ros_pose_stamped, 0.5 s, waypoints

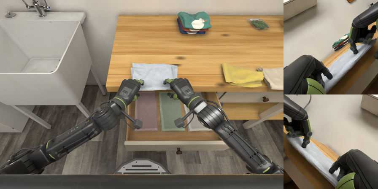R 458 -115 836, 57 30 -76, 67 36 65, 24, tips 15 19 125, 15 74 125, 6 43 74, -10 40 66, -21 39 60. L 452 12 836, 57 -30 -76, -68 35 -65, 25, tips 15 -19 124, 15 -74 125, 7 -44 75, -10 -41 66, -21 -39 59. Base. Head 0 56. Camera 98 6 1326, 56 0 -83, 0 -100 0
right_pose: {position: {x: 0.4577, y: -0.1148, z: 0.8361}, orientation: {x: 0.482, y: 0.806, z: 0.293, w: 0.180}}
right_gripper: {position: 0.0244}
right_thumb: {thumb_x: 0.0149, thumb_y: 0.0194, thumb_z: 0.1245}
right_index: {index_x: 0.0153, index_y: 0.0744, index_z: 0.1254}
right_middle: {middle_x: 0.0064, middle_y: 0.0433, middle_z: 0.0741}
right_ring: {ring_x: -0.0096, ring_y: 0.0402, ring_z: 0.0664}
right_little: {little_x: -0.0212, little_y: 0.0390, little_z: 0.0601}
left_pose: {position: {x: 0.4524, y: 0.0119, z: 0.8362}, orientation: {x: -0.486, y: 0.803, z: -0.295, w: 0.177}}
left_gripper: {position: 0.0251}
left_thumb: {thumb_x: 0.0152, thumb_y: -0.0189, thumb_z: 0.1244}
left_index: {index_x: 0.0149, index_y: -0.0743, index_z: 0.1252}
left_middle: {middle_x: 0.0066, middle_y: -0.0438, middle_z: 0.0747}
left_ring: {ring_x: -0.0096, ring_y: -0.0407, ring_z: 0.0661}
left_little: {little_x: -0.0214, little_y: -0.0392, little_z: 0.0592}
base: {forward: 0.0000, left: 0.0000, turn_left: 0.000}
head: {pan: -0.001, tilt: 0.976}

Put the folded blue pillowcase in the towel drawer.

right_pose: {position: {x: 0.4577, y: -0.1148, z: 0.8421}, orientation: {x: 0.482, y: 0.807, z: 0.291, w: 0.179}}
right_gripper: {position: 0.0224}
right_thumb: {thumb_x: 0.0144, thumb_y: 0.0193, thumb_z: 0.1249}
right_index: {index_x: 0.0155, index_y: 0.0700, index_z: 0.1255}
right_middle: {middle_x: 0.0056, middle_y: 0.0433, middle_z: 0.0743}
right_ring: {ring_x: -0.0097, ring_y: 0.0401, ring_z: 0.0657}
right_little: {little_x: -0.0210, little_y: 0.0391, little_z: 0.0604}
left_pose: {position: {x: 0.4524, y: 0.0119, z: 0.8422}, orientation: {x: -0.487, y: 0.805, z: -0.292, w: 0.175}}
left_gripper: {position: 0.0235}
left_thumb: {thumb_x: 0.0153, thumb_y: -0.0195, thumb_z: 0.1244}
left_index: {index_x: 0.0151, index_y: -0.0735, index_z: 0.1249}
left_middle: {middle_x: 0.0066, middle_y: -0.0437, middle_z: 0.0747}
left_ring: {ring_x: -0.0096, ring_y: -0.0408, ring_z: 0.0662}
left_little: {little_x: -0.0212, little_y: -0.0392, little_z: 0.0593}
base: {forward: 0.0005, left: -0.0003, turn_left: 0.000}
head: {pan: 0.013, tilt: 0.977}
